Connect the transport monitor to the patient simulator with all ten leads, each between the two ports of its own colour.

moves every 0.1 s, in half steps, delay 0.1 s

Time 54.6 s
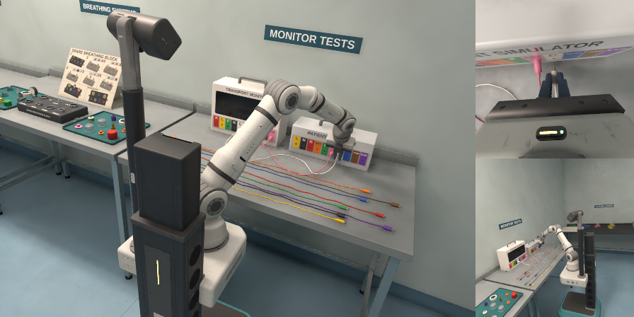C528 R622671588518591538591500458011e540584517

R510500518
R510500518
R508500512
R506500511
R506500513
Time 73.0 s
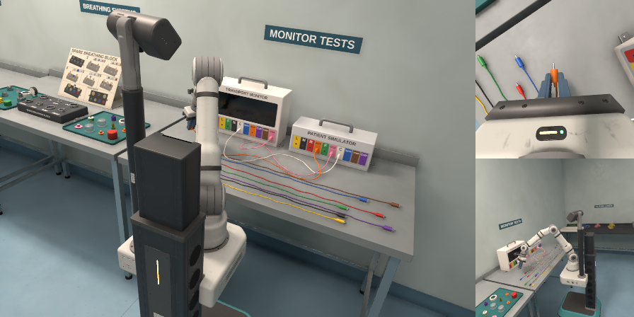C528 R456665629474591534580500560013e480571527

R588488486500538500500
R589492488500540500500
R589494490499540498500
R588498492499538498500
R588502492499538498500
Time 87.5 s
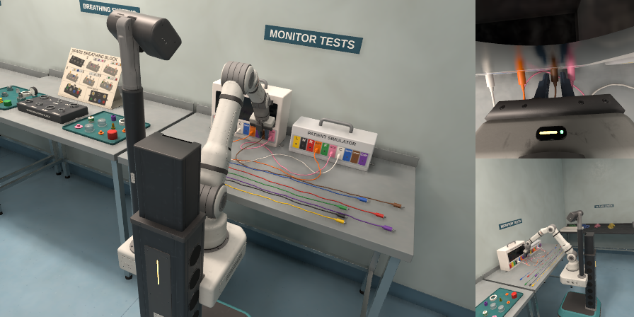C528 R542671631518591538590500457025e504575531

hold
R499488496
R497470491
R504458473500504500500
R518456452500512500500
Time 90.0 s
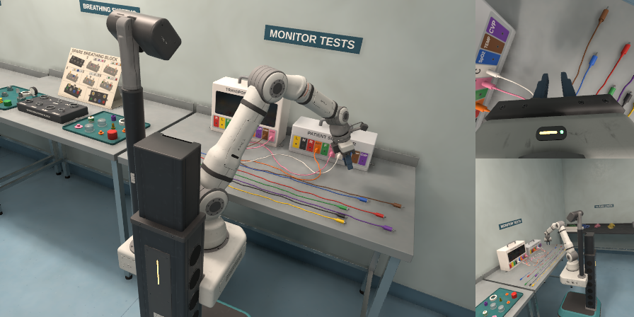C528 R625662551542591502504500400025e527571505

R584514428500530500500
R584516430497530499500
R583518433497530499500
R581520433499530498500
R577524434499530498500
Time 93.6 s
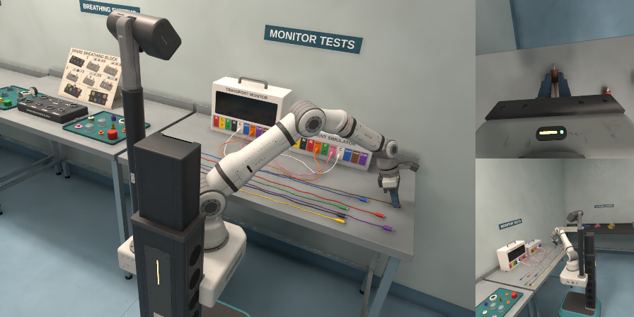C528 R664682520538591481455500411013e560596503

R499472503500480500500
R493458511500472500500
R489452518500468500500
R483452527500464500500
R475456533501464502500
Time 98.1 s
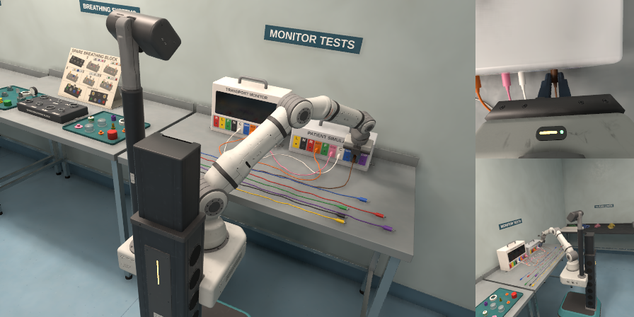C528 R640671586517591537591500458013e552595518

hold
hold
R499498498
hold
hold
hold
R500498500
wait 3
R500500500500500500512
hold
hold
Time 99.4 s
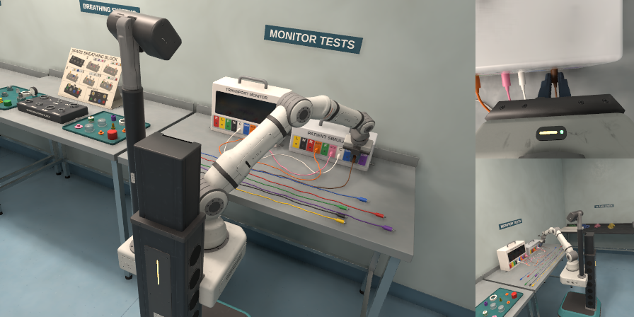C528 R640671586518591538591500458013e552595518

hold
R499494496
R494476489
R492460482500502500500
R492460475500512500500
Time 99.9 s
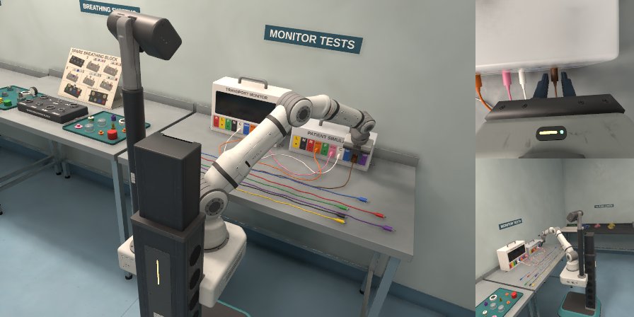C528 R639669585518591538591500458025e551593517

R493468471500522500500
R491472461500530500500
R493474454500534500500
R494480449498536501500
R495488447498538501500
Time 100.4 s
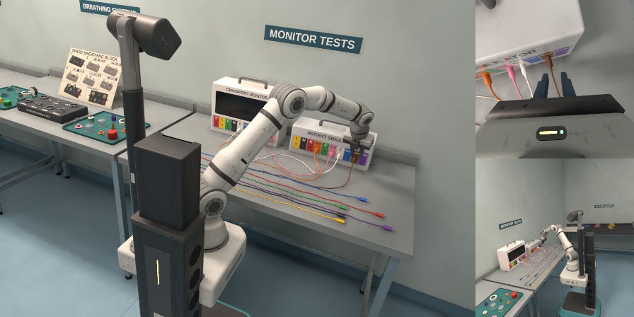C528 R637660576526590534579500439025e544584512

R494492445500538500500
R494494445500538500500
R494496445498538501500
R496500444498538501500
R496504444500538500500
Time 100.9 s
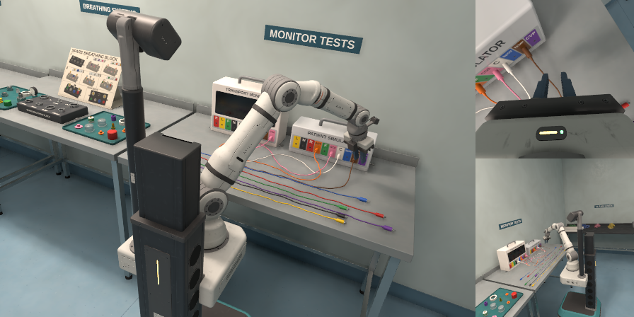C528 R636658561536591522553500415025e537577506

R496508444500538500500
R496508444500538500500
R494510445498538501500
R494514445498536501500
R497518446500538500500
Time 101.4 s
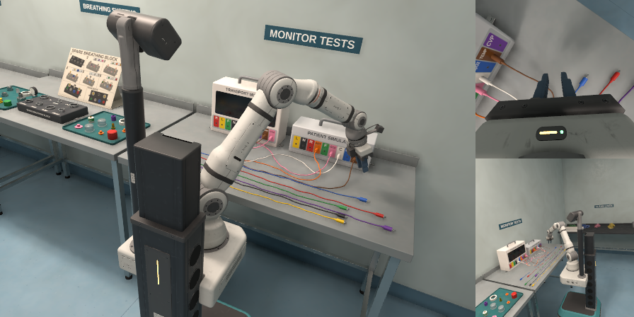C528 R635660546541591509520500402025e533574502

R497520446500538500500
R496522451497538499500
R495526453498538501500
R496532457500536500500
R496534463500534500500
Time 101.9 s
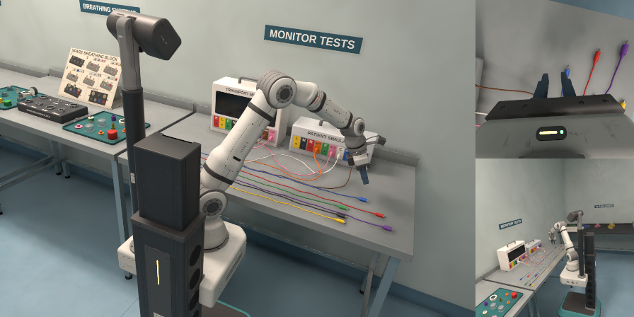C528 R634666532542591493484500401025e533574501

R497534472500532500500
R499530484500526500500
R499522492498516501500
R499512498498508501500
hold
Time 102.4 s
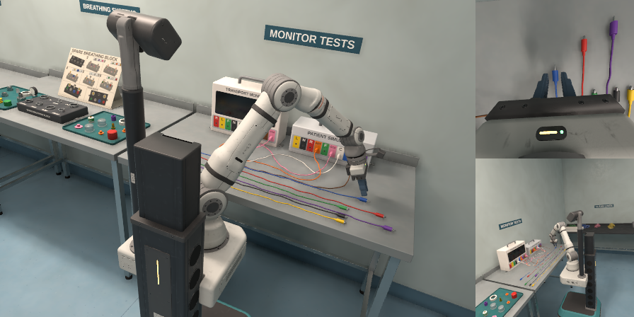C528 R633675525538591483460500408025e537576502

hold
R500500500
R498514501500502500500
R498528501
R498532501500502500500
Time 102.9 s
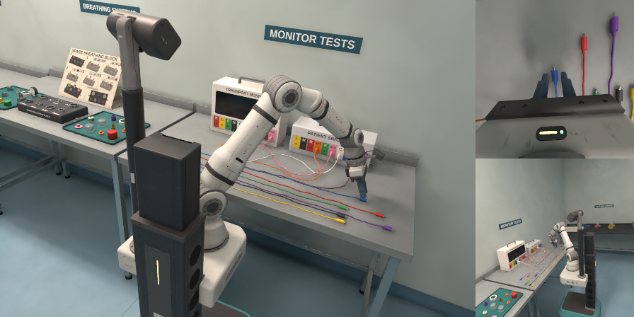C528 R633677525538591482458500409025e538577503

R498526501
R498516501
R500508500
hold
hold
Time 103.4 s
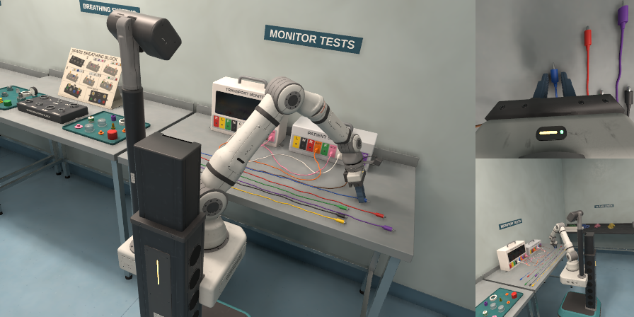C528 R633682525538591482457500410025e540579504

R500500500500500500475
hold
hold
hold
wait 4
R501486502500490500500
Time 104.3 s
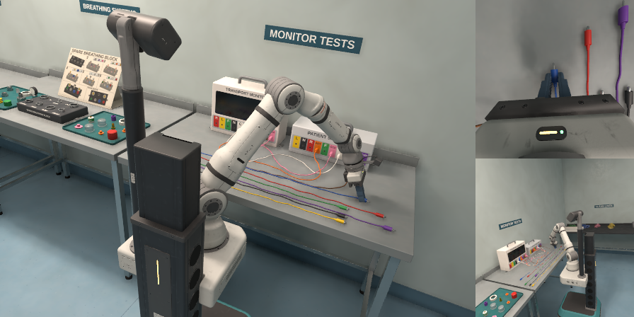C528 R633682525538591482457500410013e540579504

R499472504500478500500
R499458509502470499500
R497452516502464499500
R496452527500462500500
R493454536500462500500
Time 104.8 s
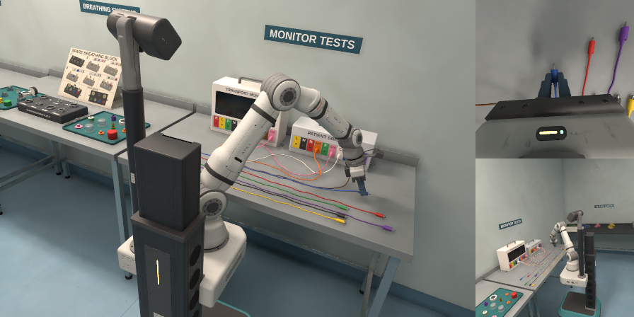C528 R633674528541591491477500403013e535575501

R491460543500462500500
R488464548500462500500
R488472554500462500500
R490480558501462502500
R490486558501462502500
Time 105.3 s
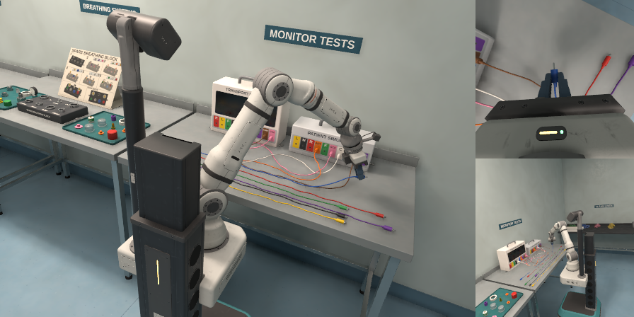C528 R630664540542591505513500401013e530572500

R490492560502462499500
R491496562502462499500
R493500561500462500500
R495504561500462500500
R495508561500462500500
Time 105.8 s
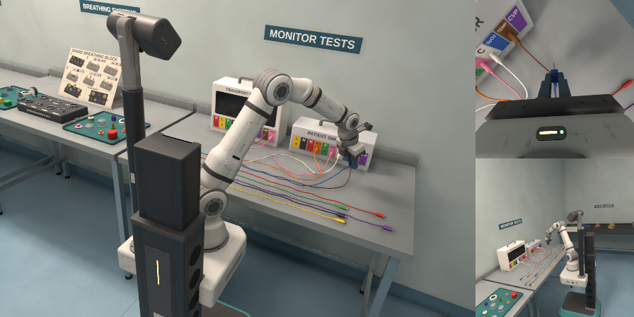C528 R628662556537591520547500412013e531573504

R497512560502462499500
R500514557503462501500
R502518556501462502500
R504520556500462500500
R506522551502464499500
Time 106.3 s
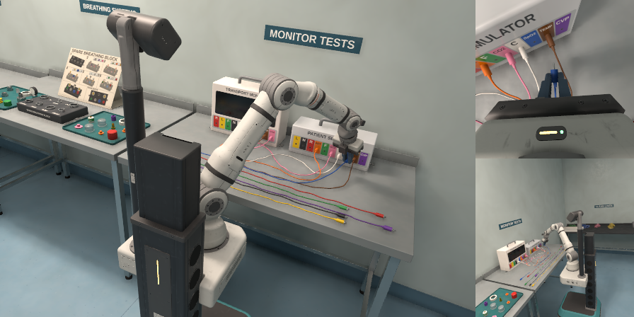C528 R627665572527591532575500434013e537578509

R509520541502468499500
R509518533500474500500
R506514523500482500500
R504508511
R503502501500498500500
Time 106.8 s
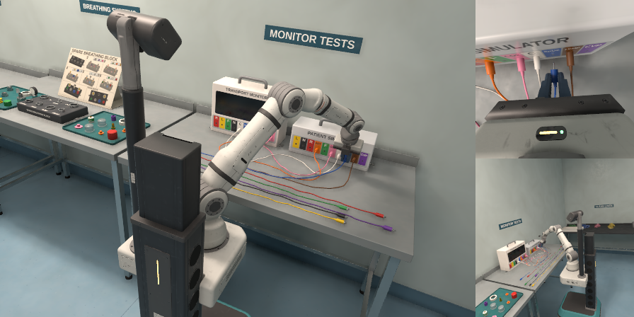C528 R629671583518591538590500456013e544586515

R500498500
hold
hold
R504498507
R508498512
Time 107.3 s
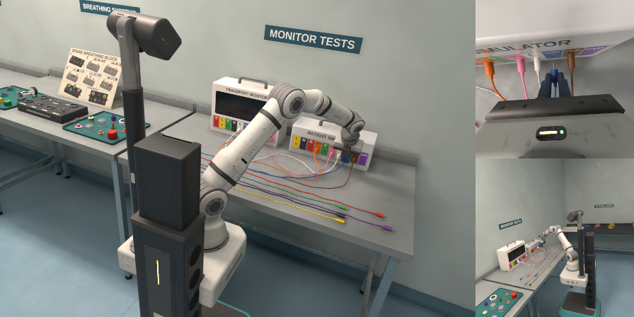C528 R629671583518591538590500457013e545586515

R509502514500498500500
R506500513
R506500513
R507498515
R508498516
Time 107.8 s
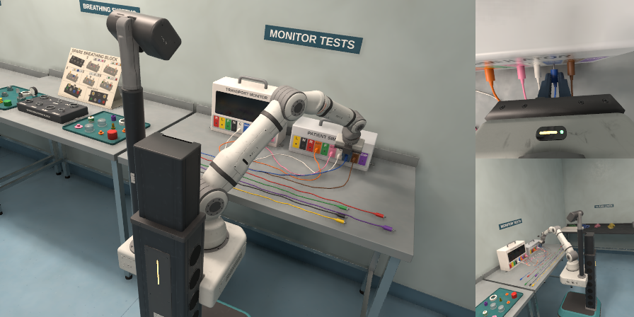C528 R631671587517591538591500458013e547589517

R508498516
R508498516
R511498520
R507498515
hold
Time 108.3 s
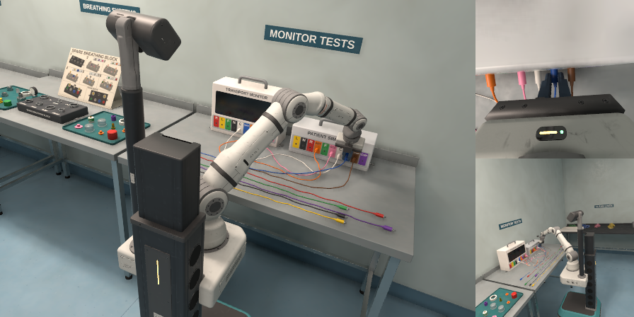C528 R632671589516591537591501458013e548592519

R504498505
R499498498
R499498496
hold
hold
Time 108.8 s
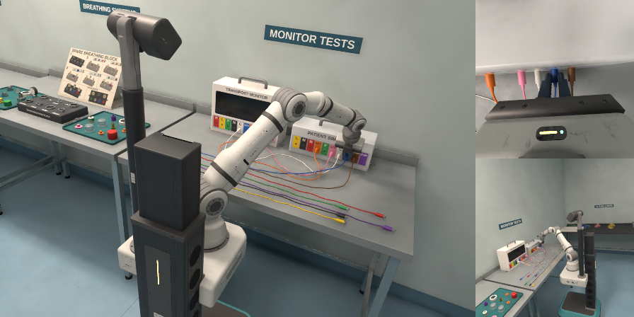C528 R632671589517591538591500458013e547591519

R500498500
hold
hold
hold
R499498498500500500512
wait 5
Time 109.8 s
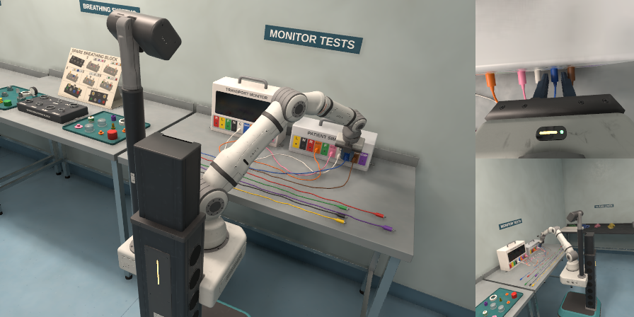C528 R632671589517591538591500458025e547591519

R499494498
R495474491
R482458483500498500500
R453456484500492500500
R425464491500486500500
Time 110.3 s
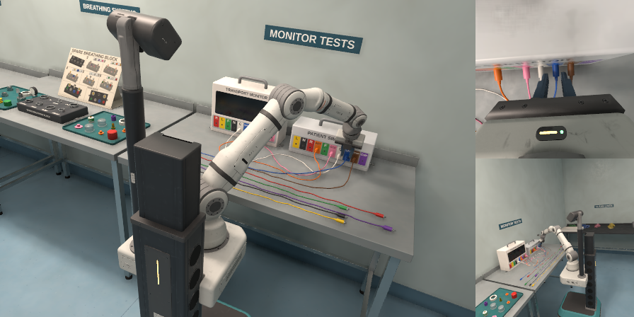C528 R629665587517591538591500459025e545588517

R403472500500480500500
R391480509500476500500
R387486514500476500500
R387490516500476500500
R388492518501474502500
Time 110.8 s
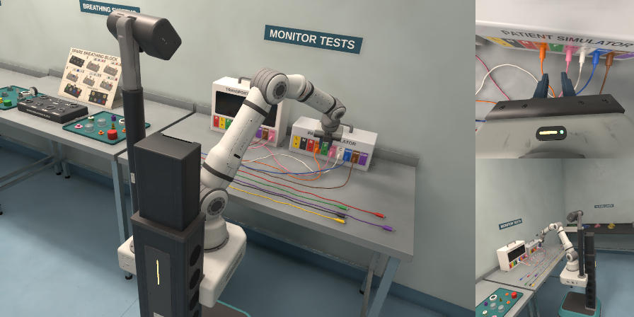C528 R601659588510591541598499478025e529575511

R386496519499474503500
R387498521499476503500
R387496521500476500500
R387498521500476500500
R387500521501474502500
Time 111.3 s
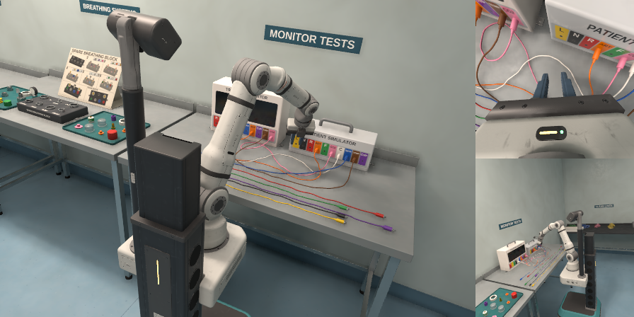C528 R570658593500591542600499501025e514567508

R389500522501474502500
R389500522500476500500
R387502522500476500500
R387502522501476502500
R389504522501476502500
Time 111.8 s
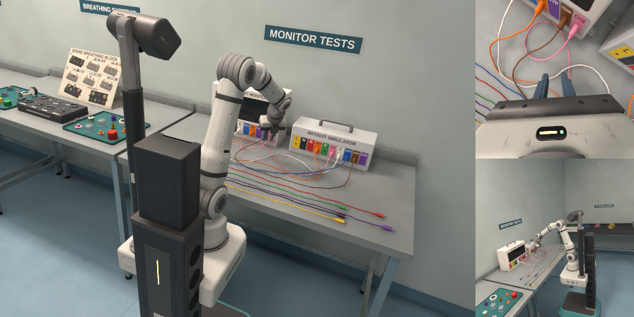C528 R540659599490591541597499524025e503564505

R390504524501476502500
R390504524499474503500
R390504524500474500500
R389506522500476500500
R387506522501476502500
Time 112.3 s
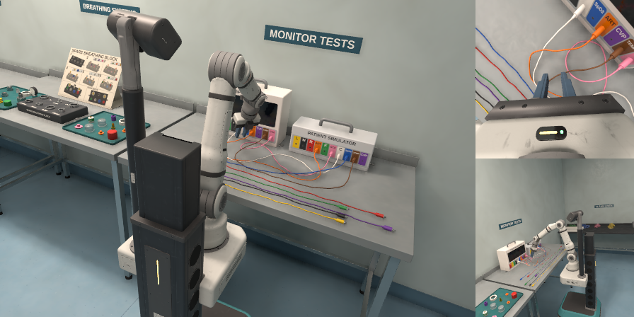C528 R509660606481591538589499546025e495563506

R390508524501476502500
R390510524501476502500
R390510524500476500500
R390510524500476500500
R390510524501476502500
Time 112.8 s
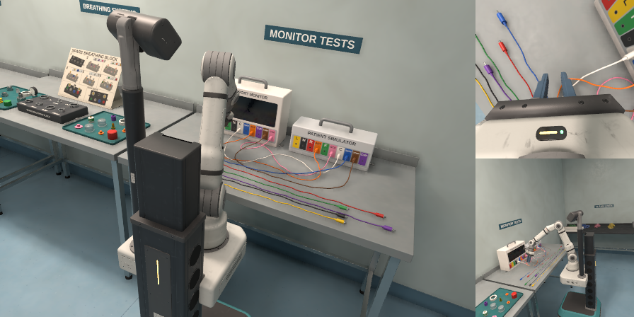C528 R479663612473591532576499565025e489564511

R391512526501476502500
R392514523501476502500
R392516523501474502500
R392518525501474502500
R396522524500476500500
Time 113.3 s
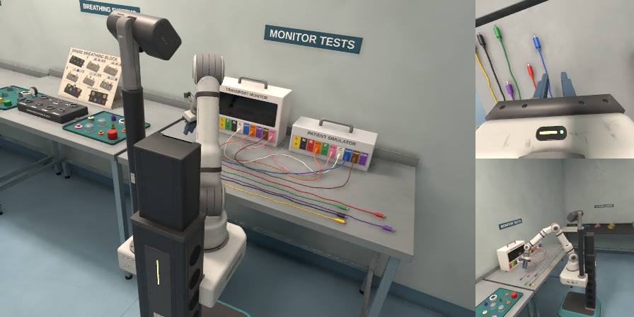C528 R449667618466591525559500581025e481568522

R404526521500478500500
R419528516501482502500
R443530512501486502500
R466524507501490502500
R486514502
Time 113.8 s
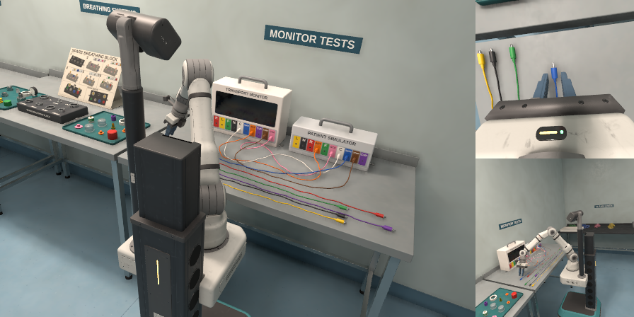C528 R427674622462591518544500590025e472576533

hold
R500498500500500500500
hold
hold
R502516499
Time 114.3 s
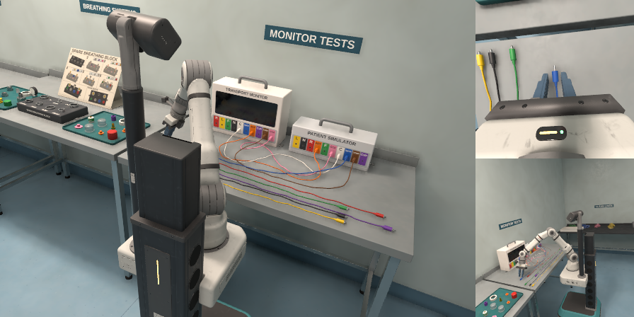C528 R426675623462591518543500590025e471577534

R501530502
R501532502
R500524500
R499516498
R499510498
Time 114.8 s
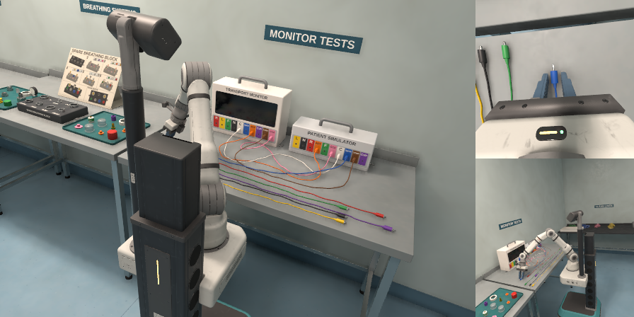C528 R426682623462591518543500590025e470579537

hold
hold
R500502500500500500475
hold
hold
hold
